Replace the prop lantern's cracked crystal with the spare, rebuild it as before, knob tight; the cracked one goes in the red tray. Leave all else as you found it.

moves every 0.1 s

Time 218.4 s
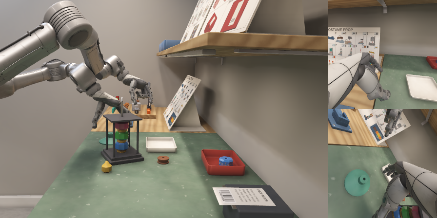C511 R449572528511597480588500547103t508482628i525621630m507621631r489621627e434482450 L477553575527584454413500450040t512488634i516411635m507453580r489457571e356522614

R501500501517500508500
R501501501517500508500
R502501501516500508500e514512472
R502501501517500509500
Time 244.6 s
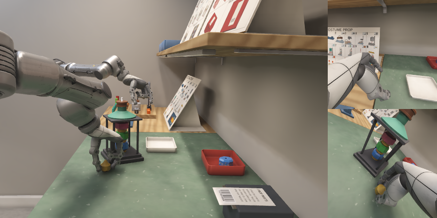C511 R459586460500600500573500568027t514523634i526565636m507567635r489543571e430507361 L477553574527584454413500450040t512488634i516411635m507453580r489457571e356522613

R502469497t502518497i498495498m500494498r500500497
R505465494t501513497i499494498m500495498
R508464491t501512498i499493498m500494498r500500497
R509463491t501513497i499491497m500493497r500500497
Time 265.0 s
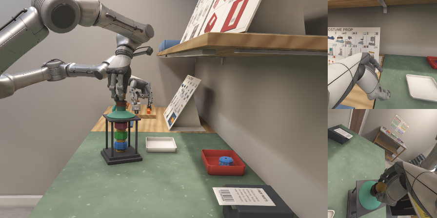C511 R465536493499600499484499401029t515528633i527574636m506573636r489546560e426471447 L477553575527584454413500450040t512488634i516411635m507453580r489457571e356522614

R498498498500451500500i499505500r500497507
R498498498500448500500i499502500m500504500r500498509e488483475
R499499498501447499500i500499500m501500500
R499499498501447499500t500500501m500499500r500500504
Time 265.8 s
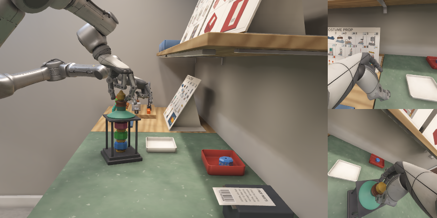C511 R465536493500600498598500481039t514523634i526578635m507578635r489543571e423464415 L477553575527584454413500450040t512488634i516411635m507453580r489457571e356522614

R500499498501448500500
R500499499501448500500
R500499499502448500500e518537453
R500499499502447501500
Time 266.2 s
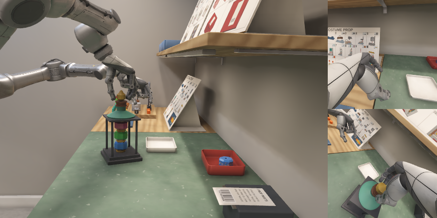C511 R465536493501600498583500556039t514523634i526578635m507578635r489543571e429475393 L477552575527584454414500450040t512488634i516411635m507453580r489457571e356522614

R501499499502456500500
R502499499502473500500
R500499500502486501500
R498499500501491501500
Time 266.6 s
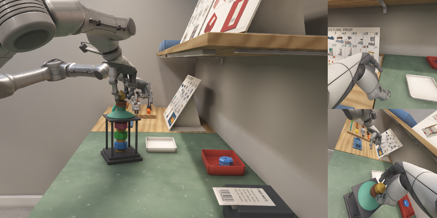C511 R466536493501600500550500587039t514523634i526578635m507578635r489543571e435486386 L477553574527584454413500450040t512488634i516411635m507453580r489457571e356522614

R496500502500491501500e515523501
R497501502500491501500e529547502
R501500499501494501500t501504500i500497500m500497500e530553502
R503500496501497500500t501506500i500496500m500495500e520539503
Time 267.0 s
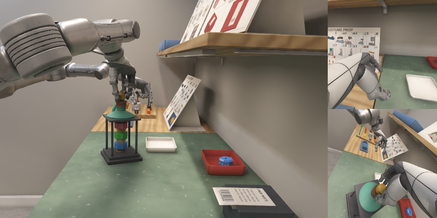C511 R465536493501600500539500592037t514524634i526578635m507578635r489543571e443502386 L477553575527584454414500450040t512488634i516411635m507453580r489457571e356522614

Rt501506500i500496500m500495500e511521504
Rt501505500i500496500m500495500
Rt500500499i500496500m500495500
R499499501i500496500m500495500
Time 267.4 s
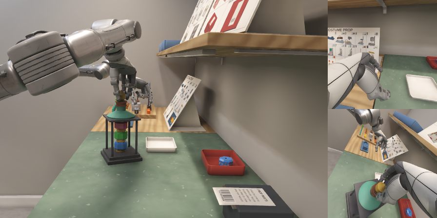C511 R465536492501600500538499592027t515528635i526572635m507571635r489543571e446507386 L477552574527584454413501450040t512488634i516411635m507453580r489457571e356522614

Ri500496500m500495500
Ri500495500m500500499
R498499499500502500500t500503500i499499500m500499499
R498499499500511500500t501511498i499497499m500495498r500500498
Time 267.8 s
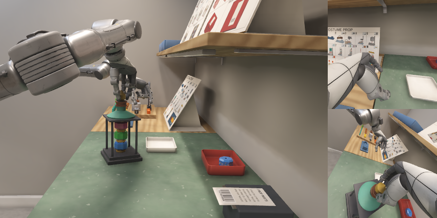C511 R466536493501600500538499592027t515526634i526569636m507569635r489543571e446506386 L477553575527584454413500450040t512488634i516411635m507453580r489457571e356522614

R498499499500522500500t501514497i499495498m500493498r500500497
R498499499499536500500t501515497i499493498m500492498r500500497
R498499498499547500500t501516496i499492498m500492497r500500497
R498499499500552500500t501518495i498491497m499491496r500500497
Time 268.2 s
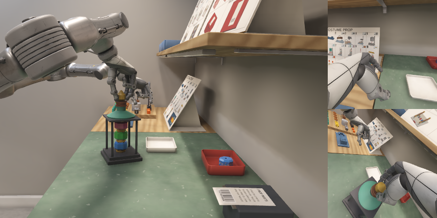C511 R465536492500600500578500563024t515529634i526570635m507568635r489544568e443498390 L477552574527584454413500450040t512488634i516411635m507453580r489457571e356522614

R498499499500553500500t501519494i498489496m499489495r500500497
R498499499499553499500t501520494r500500497e498472548
R498499499498553499500t501520494m500490496r500501497
R497499500498553500500t501520494m500491497r500501497e492473554
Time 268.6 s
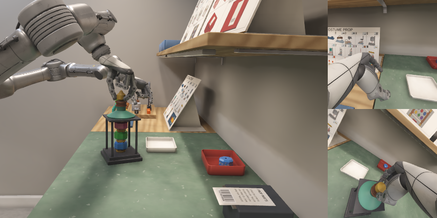C511 R465536492500600500599500490023t515529634i526570635m506567634r489544564e442487407 L477553575527584454413500450040t512488634i516411635m507453580r489457571e356522614

R497499500498553500500t501520494r500501497e481464555
R497499499498553500500t501520494r500501498e474462556
R497499499499553500500t501520494r500501498e472469556
R498499499499553500500t501520494r500502499e477481553
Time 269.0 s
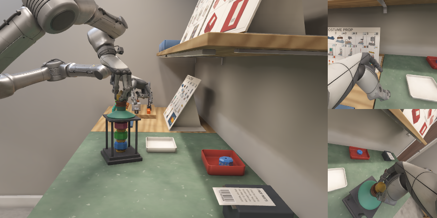C511 R464537492499600500570501429023t515530634i526570635m506567635r489545561e431472429 L477553575527584454413500450040t512488634i516411635m507453580r489457571e356522614

R499498499499553499500t501519494e489496546
R499499500500552499500t501520494
R499499499500550500500t500520494e510517525
R500499499500540501500t500520494e504511520
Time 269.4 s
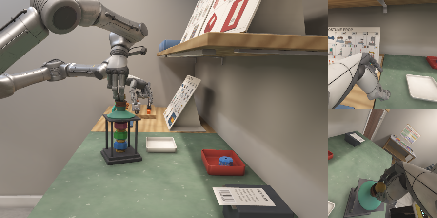C511 R464536493500600500490500401023t515530634i526570635m506567635r489547560e429473443 L477553575527584454413500450040t512488634i516411635m507453580r489457571e356522613

R500499499500528500500t500515496i499492498m500493497e499505516
R499498498500515500500t500505499i500497499m500497499
R499499498500505500500t500499500i500501500m500501500
R500499498501501500500
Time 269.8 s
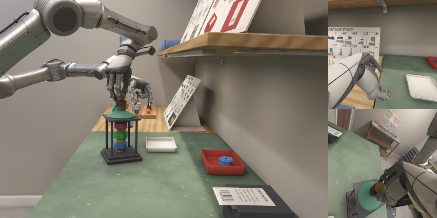C511 R464536493499600499463499407025t515528634i526571635m506568635r489547560e428474447 L477553575527584454414500450040t512488634i516411635m507453580r489457571e356522614

R499499498501499500500m500501500
R499499498500489500500t500500499i500501500m500501500e497498503
R499499498500477500500t500498500i500503500m500503500
R499499498500464500500t499495500i500506500m500509500r500499503
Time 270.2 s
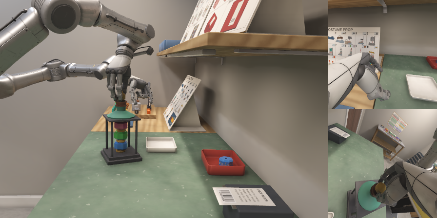C511 R464536493499600500479500402028t515527633i526573635m506570635r489547560e427472446 L477553575527584454413500450040t512488634i516411635m507453580r489457571e356522614

R499499498500454500500m500509499r500499506e488484487
R499499497500449499500t500497500m500506500
R499498498500447499500r500499506
R500498498500447500500t500501500r500498505e493489464
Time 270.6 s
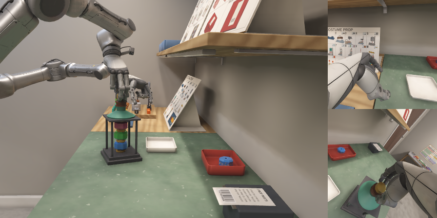C511 R464536492499600499550499413039t514523634i526578635m506579635r489545567e422465436 L477552575527584454413500450040t512488634i516411635m507453580r489457571e356522614

R500499498500448500500r500498504
R500499498501448499500
R500499499501447500500e505505448
R500499499501447500500r500500501
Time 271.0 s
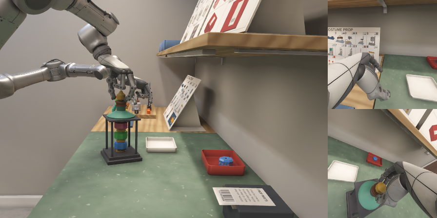C511 R465536492500600498596500474038t514524634i526578635m506579635r489543571e422464417 L477553575527584454413500450040t512488634i516411635m507453580r489457571e356522613

R500499499501448500500
R500499499502448500500e514528446
R500499499502448500500
R500499499501447500500
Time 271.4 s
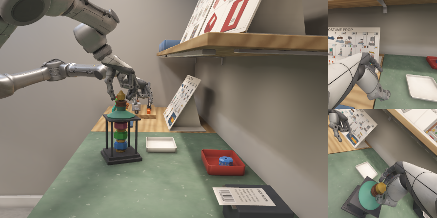C511 R465536493501600498587500549038t514524634i526578635m506579635r489544571e428474395 L477552575527584454413500450040t512488634i516411635m507453580r489457571e356522614

R500499499501451500500
R501499500502466501500
R501499500502483501500e508516493
R499499500502490501500
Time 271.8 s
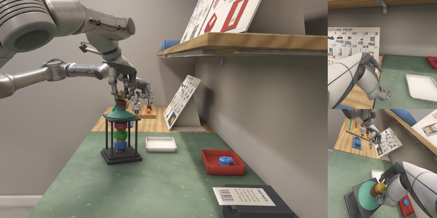C511 R466536493501600499551500586038t514524634i526578635m506579635r489544571e434486386 L477553574527584454414500450040t512488634i516411635m507453580r489457571e356522613

R497500501501491501500e510515499
R497501502500491501500e524536501
R499500499500493500500t500501500i500499500m500498500e530551501
R502500497501496500500t501504500i500496500m500495500e523544501
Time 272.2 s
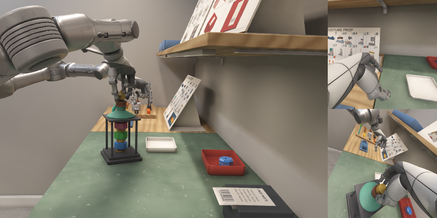C511 R464536493501600500541500591038t514524634i526578635m506579635r489544571e442499386 L477552575527584454414501450040t512488634i516411635m507453580r489457571e356522614

Re513525503
Ri500496500m500495500
Rt500503500i500496500m500495500
Rt500498500m500495500
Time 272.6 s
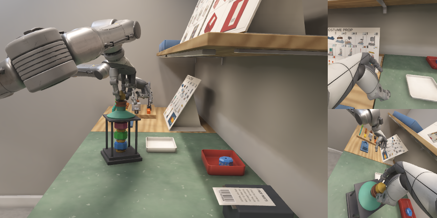C511 R465536493501600501539499592029t515527634i526573635m506572635r489544571e445505386 L477552574527584454413501450040t512488634i516411635m507453580r489457571e356522614

Ri500496500m500495500
R499499500500503500500i500496500m500500499
R499499499500512500500
R499499498499525500500t500503500i499500500m500498499
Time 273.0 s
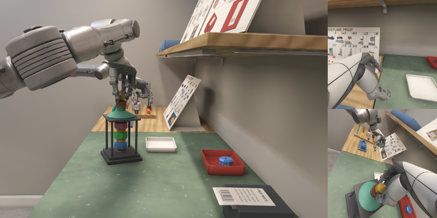C511 R465536493501600500546499589028t514525634i526569635m506570635r489544571e444504386 L477553575527584454413500450040t512488634i516411635m507453580r489457571e356522614

R498499498499539500500t501511498i499497499m500493499r500500498
R498499499500548500500t501518496i498492497m500490497r500500497
R499499498500551500500t502521494i498489497m500488496r500500497
R499499498499552499500t501519494m500488495r500500497
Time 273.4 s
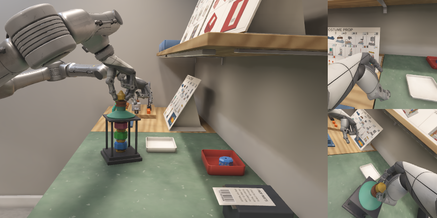C511 R465536492499600500590500543023t515529633i526569635m507569635r489544569e442493394 L477553575527584454413500450040t512488634i516411635m507453580r489457571e356522614

R498499499498553499500t501520494i498489497m500488495r500500497e498473549
R498499499499553499500t501520495r500500497
R497499499499552500500t501520495r500500497e493476554
R497500499498552501500t501520494r500501497e483468555
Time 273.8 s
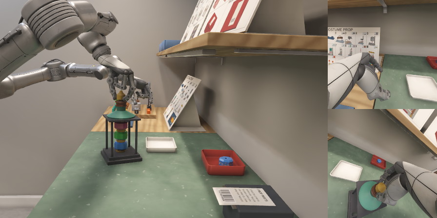C511 R465536492500600501594501467023t515529634i526569635m507568635r489544565e439482413 L477553575527584454413500450040t512488634i516411635m507453580r489457571e356522613

R497500499498552500500t501520494r500501497e475465557
R497500499498552500500t501520494m499488496r500501497e472471557
R498499499499552500500t501520494e481486551
R499499500500553500500t501520494r500501498
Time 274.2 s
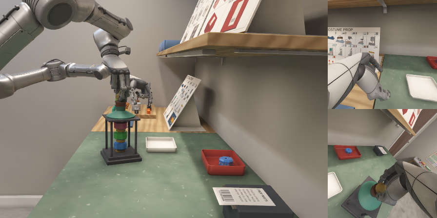C511 R464536492499600499552500414023t515529634i526569635m507568635r489545562e428470435 L477553575527584454413500450040t512488634i516411635m507453580r489457571e356522614

R499500500500552500500t501520494m499488495e509516531
R499500500500548500500t501520494r500502499e506513526
R500499500500538500500t501520494e500506521
R500499500500526500500t501513497i499493498m500492497e498503516
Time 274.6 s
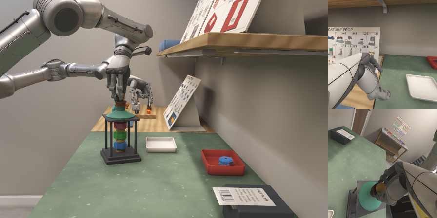C511 R464536492500600499481499402023t515530634i526569635m506568635r489546560e429474445 L477553575527584454413500450040t512488634i516411635m507453580r489457571e356522613

R500499499501513500500t500503499i500498499m500498499r500499500
R499500499t500499500i500501500m500501500
hold
R499499499500497501500t500499500i500501500m500501500
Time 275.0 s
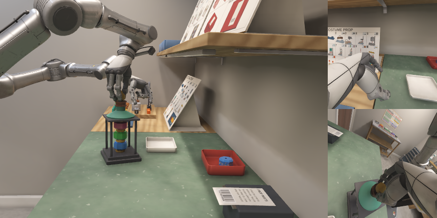C511 R464536493500600500464500407026t515528634i526571635m506570636r489546560e429473446 L477553575527584454413500450040t512488634i516411635m507453580r489457571e356522614

R499499499500488500500t500499500
R499500498500475500500t499496500i500503500m500503500e492493500
R499499498500461500500t499494500i499508500m500509500r500499504
R499499498500452500500t499496500i499507500m501510499r500499506
